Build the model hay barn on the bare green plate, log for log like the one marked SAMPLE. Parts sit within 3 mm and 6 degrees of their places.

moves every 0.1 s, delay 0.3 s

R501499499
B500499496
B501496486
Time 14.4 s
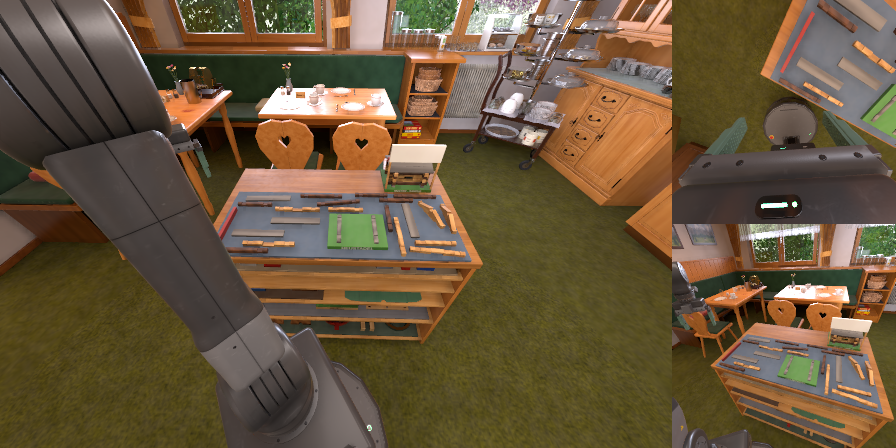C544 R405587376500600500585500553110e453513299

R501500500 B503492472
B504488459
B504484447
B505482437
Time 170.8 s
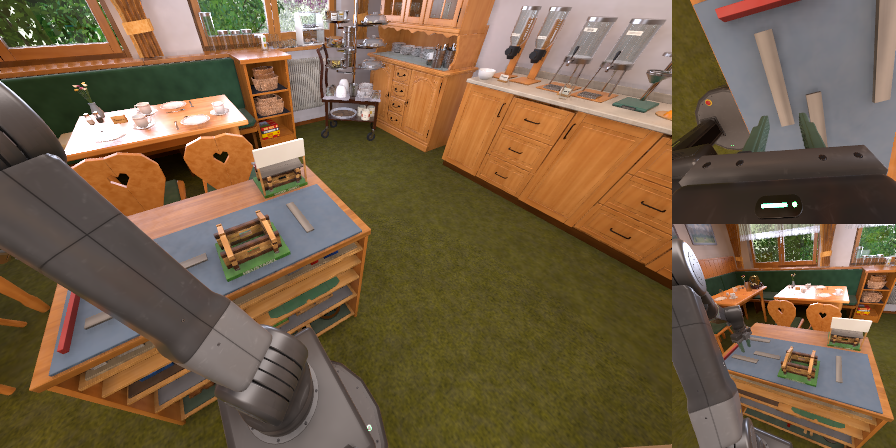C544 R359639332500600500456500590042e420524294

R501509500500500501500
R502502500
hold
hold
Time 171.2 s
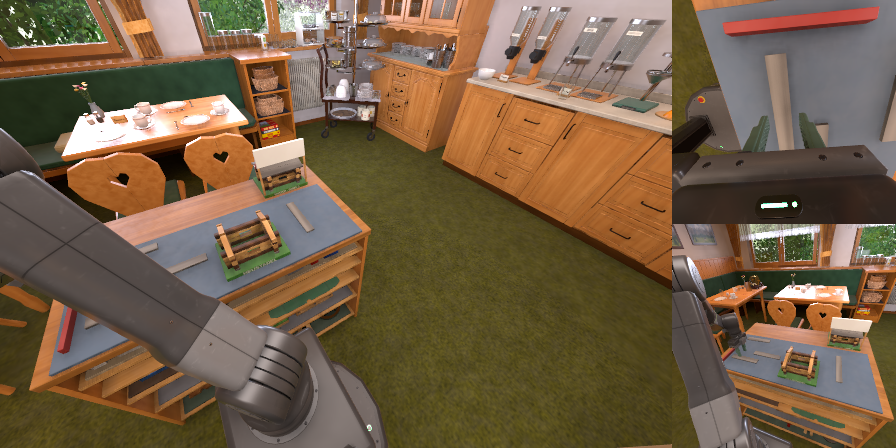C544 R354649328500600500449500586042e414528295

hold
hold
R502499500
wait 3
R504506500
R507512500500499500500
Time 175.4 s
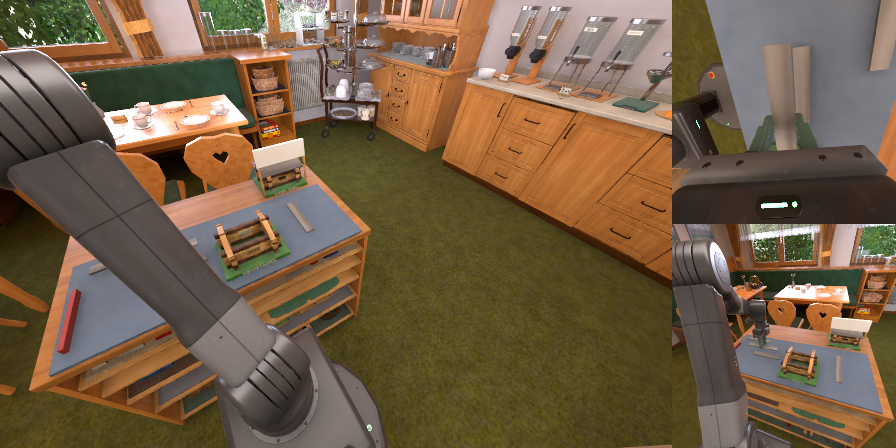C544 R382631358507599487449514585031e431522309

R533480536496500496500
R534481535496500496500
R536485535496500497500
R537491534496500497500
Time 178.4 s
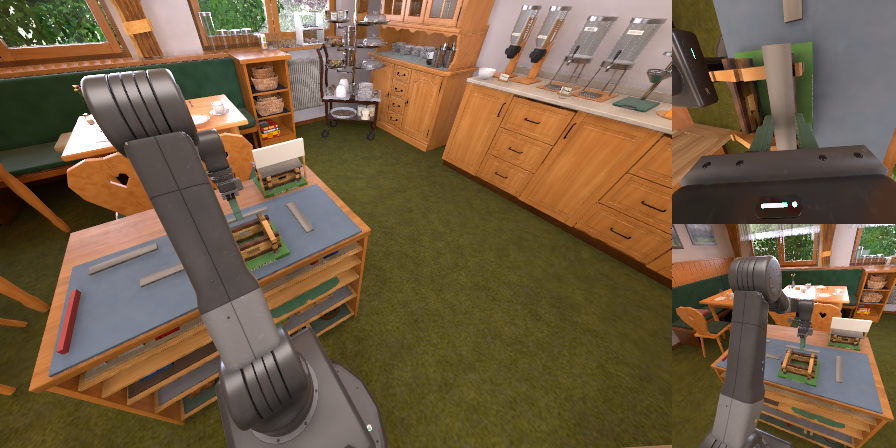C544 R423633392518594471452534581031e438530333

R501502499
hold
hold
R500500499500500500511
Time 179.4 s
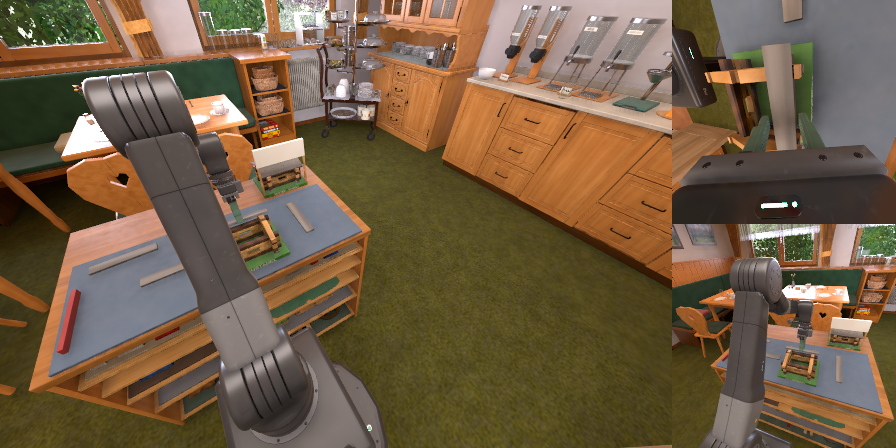C544 R422634391518594471451534580042e438531334

hold
R498488502
R493478504
R479476497503500502500
R465481486505500503500
R458491476506500504500
R457502472507500505500
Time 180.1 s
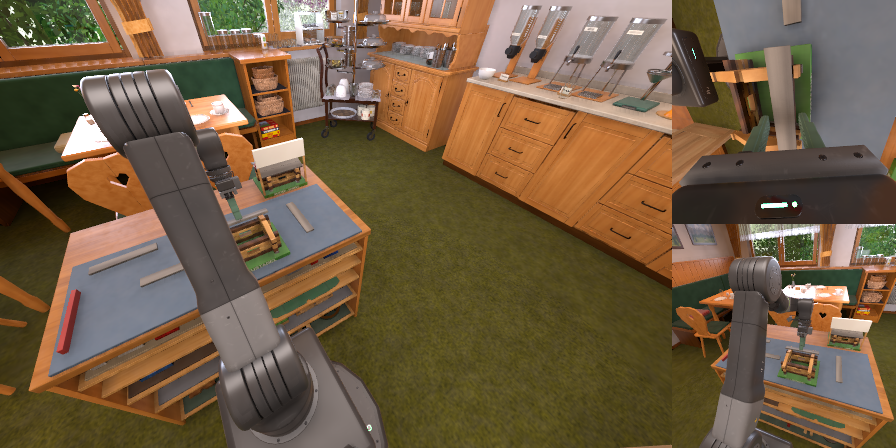C544 R420629392518594471451534580042e437529331

R458510469507500505500
R459512468507500505500
R459514468507500505500
R460515469508500505500
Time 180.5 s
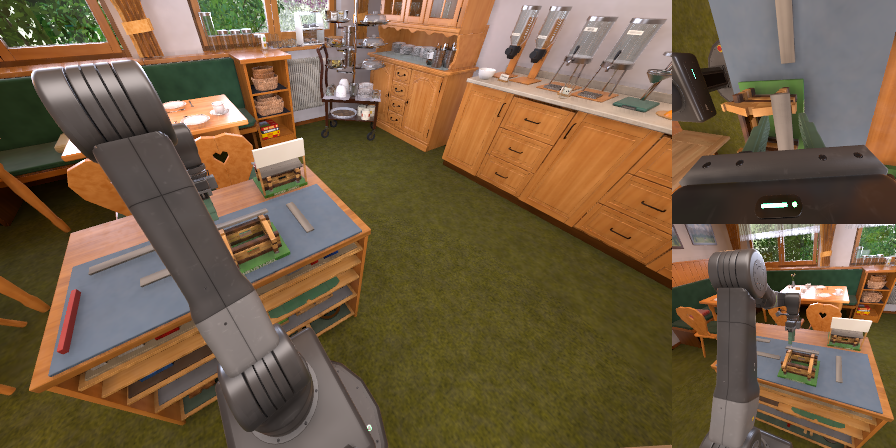C544 R402627383512597481449523583042e434525321

R461518470508500505500
R463522472507500505500
R470528477506500505500
R479530483504500504500
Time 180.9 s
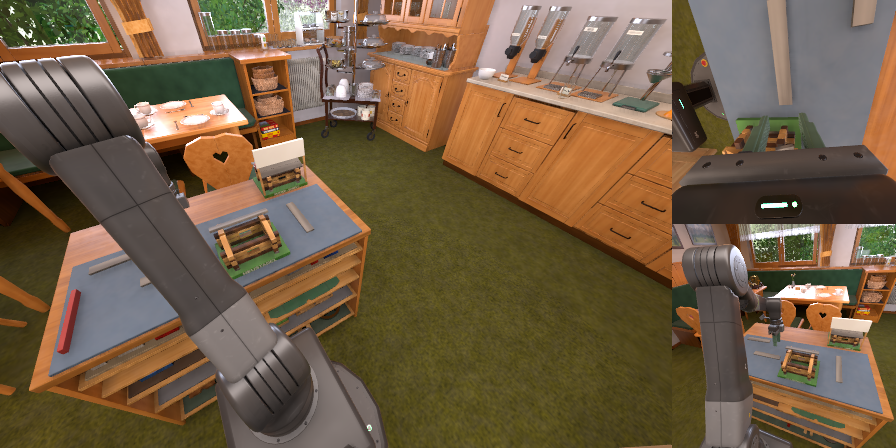C544 R385633370506599492448510585042e428524312

R489525491502500502500
R497518497501500501500
R501509499
hold
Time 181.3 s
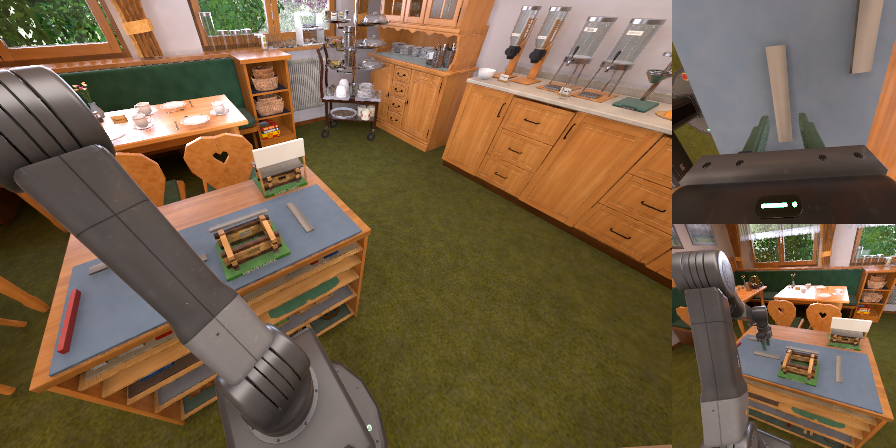C544 R373645361501600499448501585042e421527310

hold
hold
hold
hold
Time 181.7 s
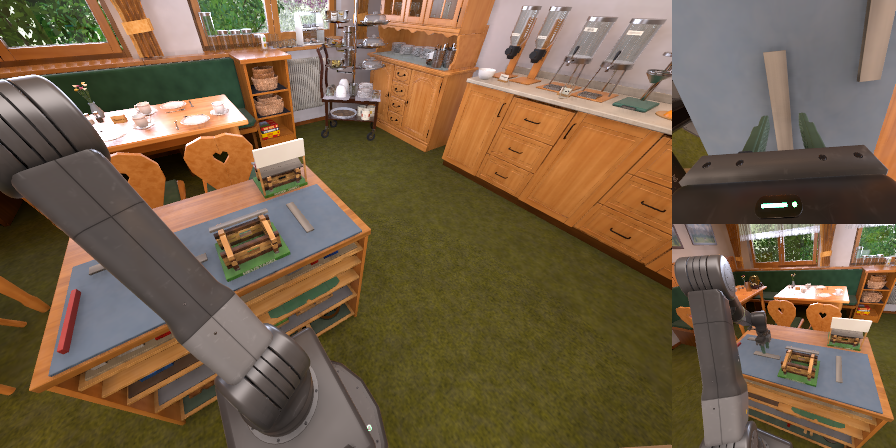C544 R372649361500600500448500585042e420528311

R501499500
hold
R502499500
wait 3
R503506498
R505512496
R504517497
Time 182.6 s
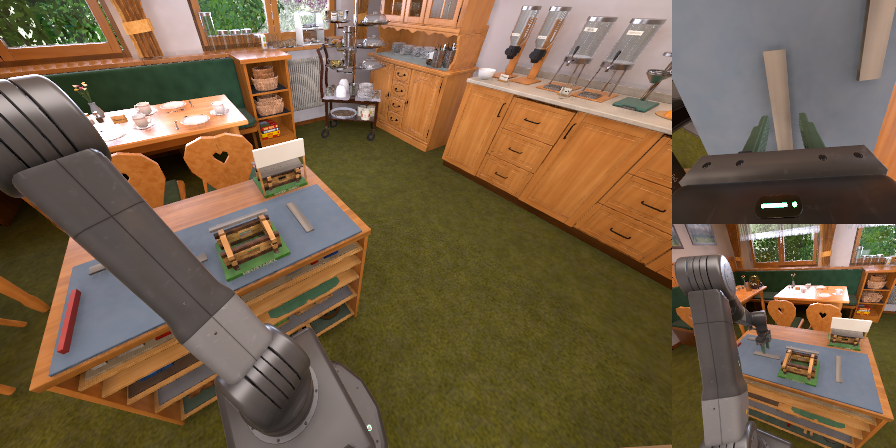C544 R373649361500600500448500585042e420528311

R502518498
R501515500
R501509500
R501504499
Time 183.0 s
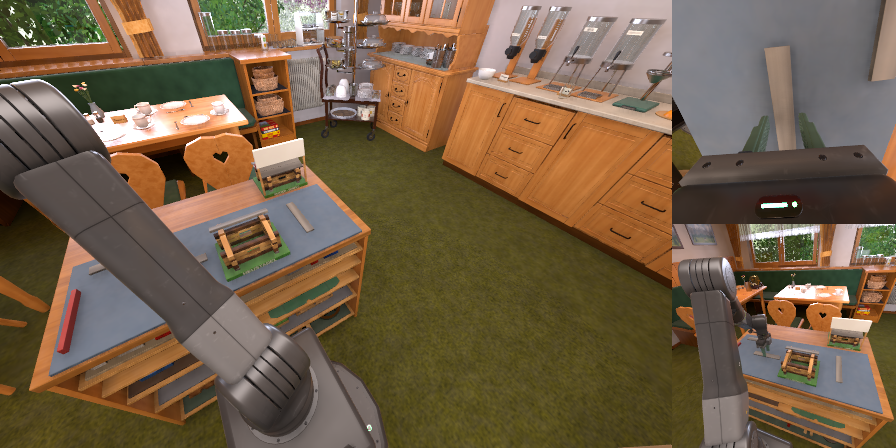C544 R374656360500600500448500585042e417530313

R501501499
hold
R501499500500499500483
hold
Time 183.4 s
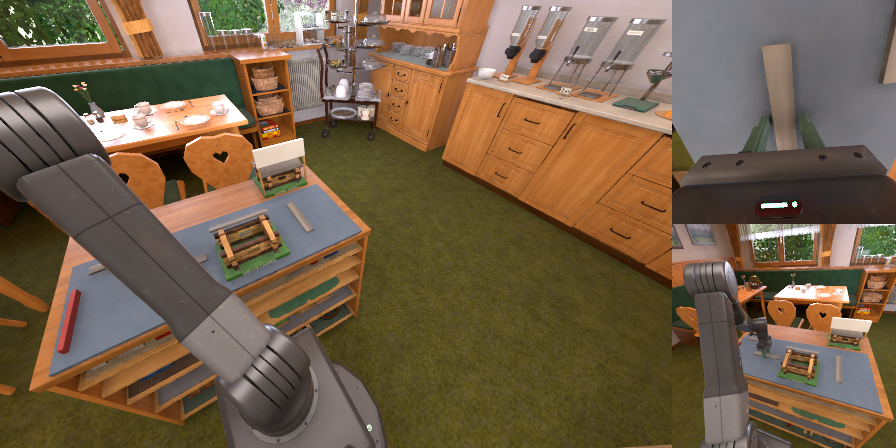C544 R374658360500600500448500585042e416531313

hold
hold
hold
hold
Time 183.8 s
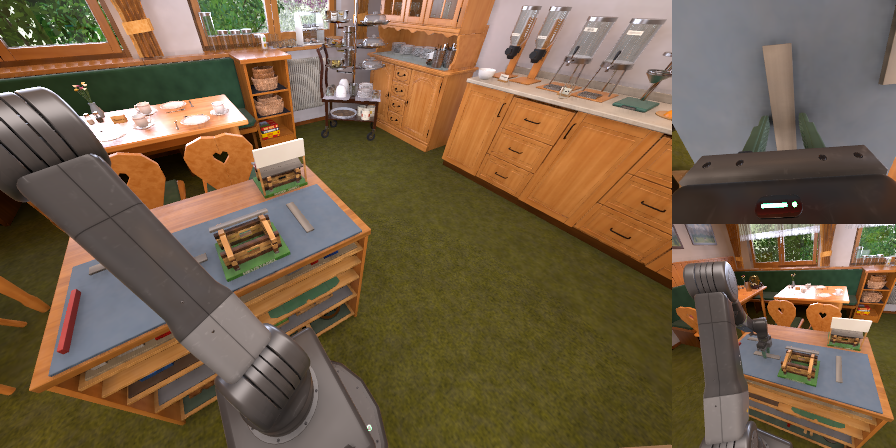C544 R374658360500600500447500585031e416531313

hold
R501500500500500500490
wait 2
R501488500
R501475499
R501460499
R503452500
R510449500501500501500
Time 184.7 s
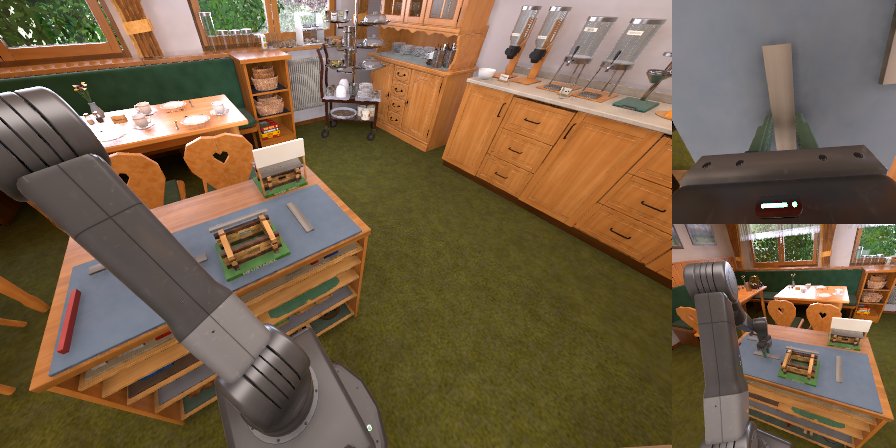C544 R374655360500600500447500585031e419529312

R520453501
R533462501503501502500
R543473502506501503500
R550482503507500504500
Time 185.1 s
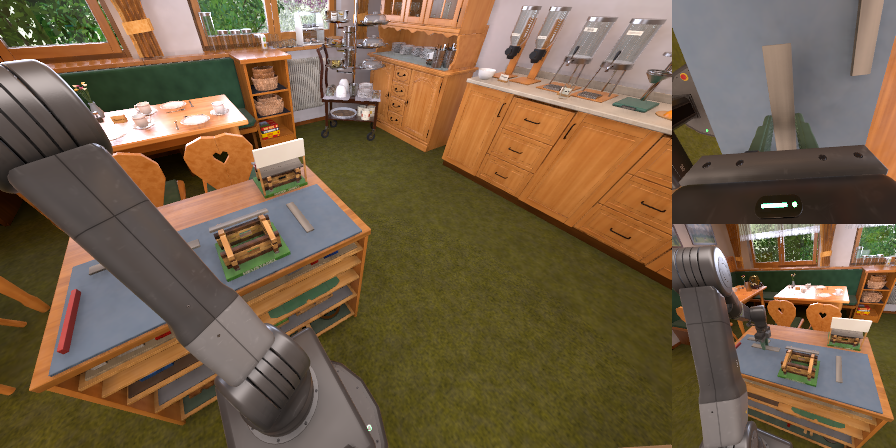C544 R376636360499600501447499585031e431521305

R552488503507500504500
R552492503507500504500
R552493503507500504500
R553493503507500504500
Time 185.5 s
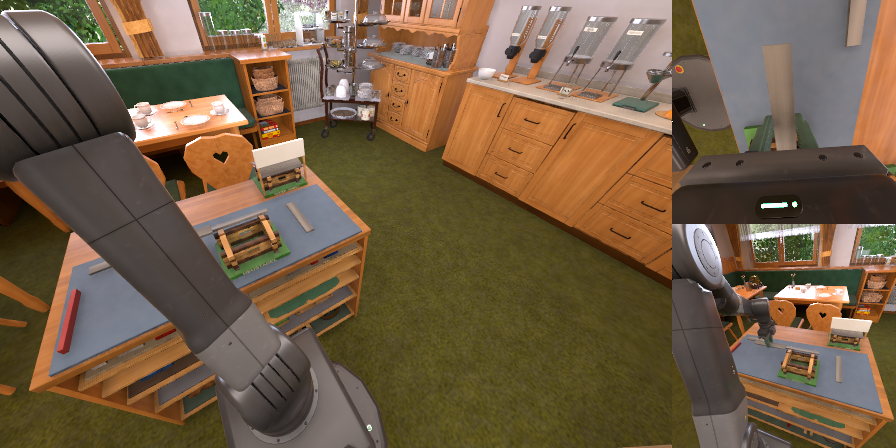C544 R395625361494599509448489585031e449513296

R553494504507501504500
R552498505508501504500
R549504506507500503500
R539514509506500503500
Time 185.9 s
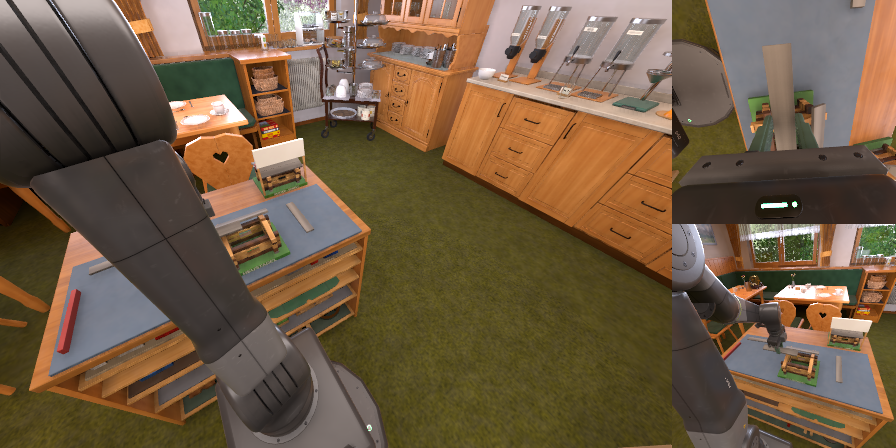C544 R417622363487597519449477583031e464510286

R527523511504501502500
R513523509
R503517506
R499509503
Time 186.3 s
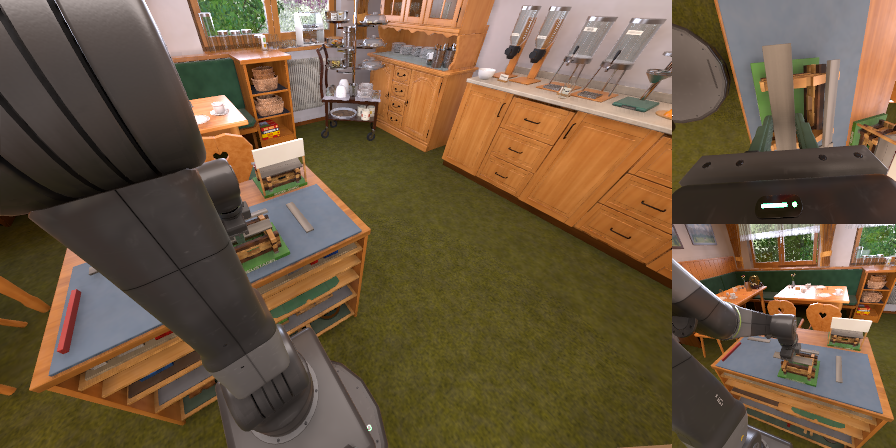C544 R436626366482594528451467581031e467509285

hold
hold
hold
hold
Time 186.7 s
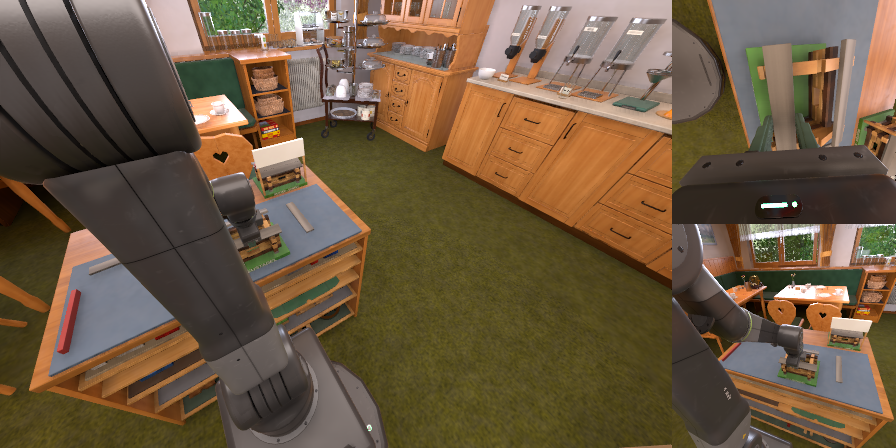C544 R438632368482594529451466581031e465510289

hold
R499500500
hold
R499500499
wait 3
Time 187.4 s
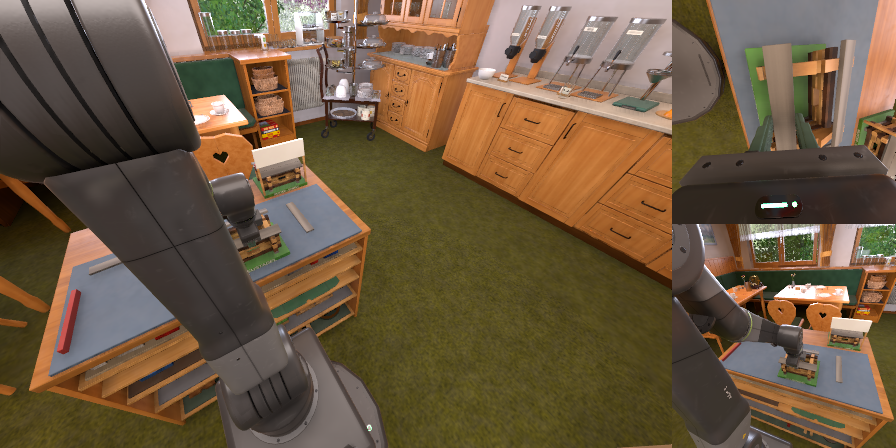C544 R437632368482594529452466581031e465510289

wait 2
R500501500
R500503500501500500500
R500504499
R500504499
R500503500
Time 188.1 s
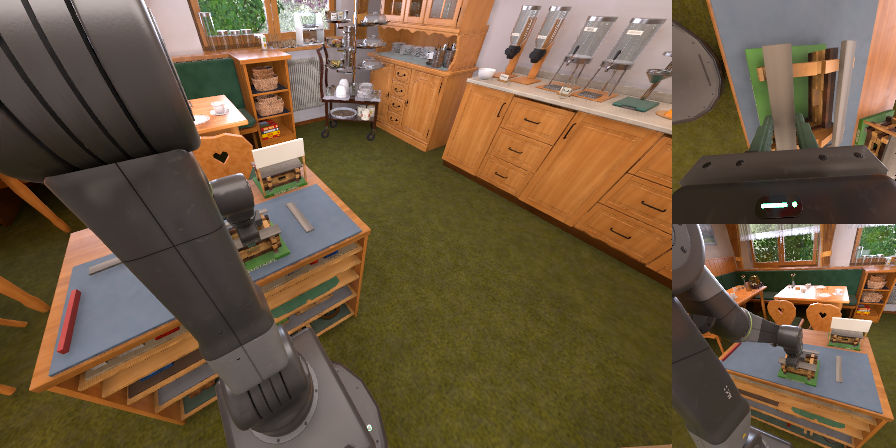C544 R437633368482594529451466580031e464510290

R500503500
hold
hold
hold
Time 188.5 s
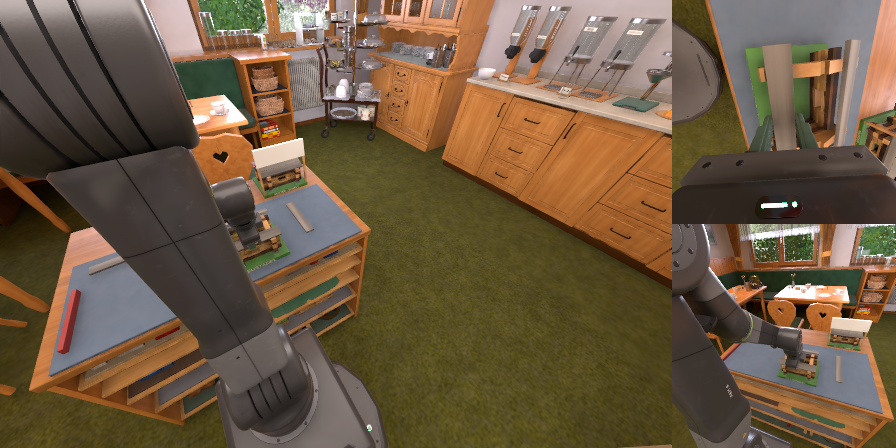C544 R437634368482594530451465580031e464510291

R500500500500500500511
hold
hold
hold
hold
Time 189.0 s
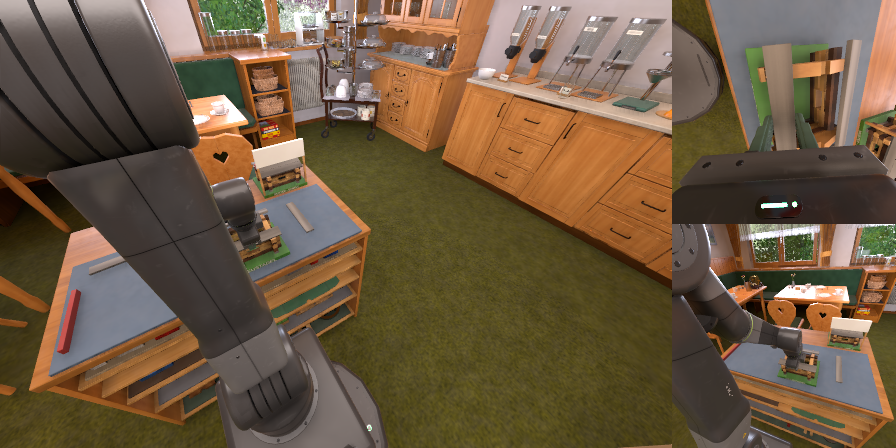C544 R437634368482594530452465580039e463510291

hold
R501488496
R499476492
R483472491499500499500
R464476493498500498500
R451487497496499498500
